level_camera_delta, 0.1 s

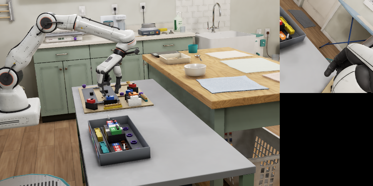R -177 488 1769, 0 100 -2, -84 -1 -55, 31, tips 21 31 177, 22 103 178, 9 62 105, -14 58 94, -30 55 85. Base. Camera 605, -1 27 96, 100 5 0

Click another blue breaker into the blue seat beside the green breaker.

R495502542502529501499t500500500i500500500m500500499r500500500l500500499 B500500500
